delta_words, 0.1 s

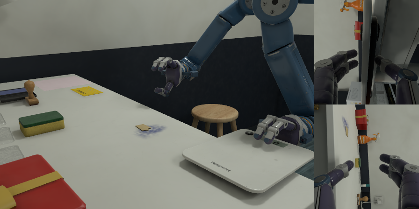R 2 188 848, -49 -2 -87, 1 -100 2, 51, tips 0 -35 145, 12 33 146, -12 33 146. L 215 264 517, -77 -1 -64, -1 100 -1, 33, tips 0 25 145, 12 -26 146, -12 -24 146. Camera 269, 0 30 95, 100 1 0

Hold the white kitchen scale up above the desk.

R right 0 open 1t500500500i500500500m500500500 L right 0 close 9t500495500i500504500m500505500
